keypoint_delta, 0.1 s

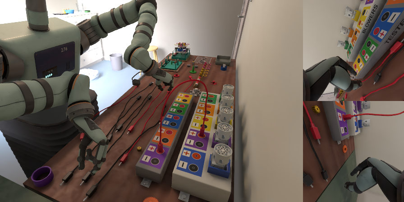R -153 342 277, -25 77 -59, 91 -4 -42, 11, tips 13 23 104, 13 57 106, 5 36 62. L 55 345 680, 9 88 46, -99 3 14, 8, tips 13 -24 104, 13 -54 105, 5 -37 62. Base. Camera 437, -1 51 86, 100 1 0

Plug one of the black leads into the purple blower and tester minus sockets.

R500548510493477475503477475t501500500i499500500m500500500 L499543493503487519495488521t500499500i500500500m500500500 B500500500
